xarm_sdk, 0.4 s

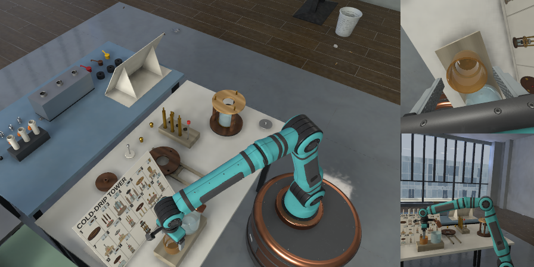R 405 675 126, 0 -1 -100, 99 -12 0, 90. Base. Camera 39 1045 1340, 37 -55 -75, -82 -58 2
arm.set_servo_cartesian([404.8, 675.3, 126.2, 179.9, 0.3, 83.2])
arm.set_gripper_position(696)
base.move(0.0, 0.0, 0.0)

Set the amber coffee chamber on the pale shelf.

arm.set_servo_cartesian([404.5, 675.0, 101.8, 179.9, 0.3, 83.2])
